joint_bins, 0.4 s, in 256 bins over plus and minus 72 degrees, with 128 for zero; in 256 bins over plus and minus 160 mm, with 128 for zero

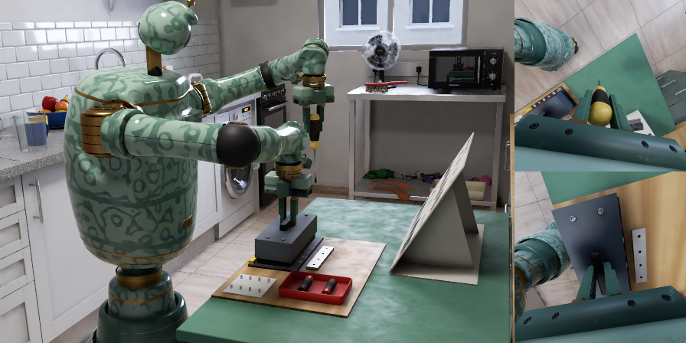R joints 98 12 -98 100 -121 97 -26, 425 11 88, -3 2 -100, 100 -9 -3, 15. L joints 117 62 -87 113 -127 136 131, 431 310 274, -3 5 -100, 78 63 1, 29. Torso joints 277. Base. Camera 768 -1375 568, -28 93 -24, 96 28 -3

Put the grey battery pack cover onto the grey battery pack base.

129 126 126 129 125 128 131 0 128 128 128 128 128 128 128 44 128 128 128 128
